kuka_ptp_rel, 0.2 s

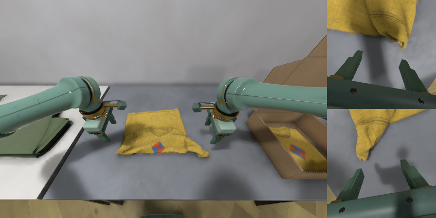R joints 101 50 -93 126 117 -106 19, 428 -192 116, 8 -1 -100, 100 1 8, 72. L joints 80 53 -68 125 120 -123 22, 436 218 116, 9 0 -100, -100 -2 -9, 73. Torso joints 258. Base. Head 0 45. Camera 182 0 495, 71 0 -71, 0 -100 0

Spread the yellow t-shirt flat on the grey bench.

R: PTP_REL {A1 3.52, A2 -3.19, A3 0.58, A4 -6.03, A5 7.75, A6 -2.64, A7 -1.83}
R: GRIP(82.5)
L: PTP_REL {A1 5.25, A2 -2.82, A3 -0.64, A4 -7.09, A5 7.75, A6 -3.91, A7 -0.69}
L: GRIP(82.3)
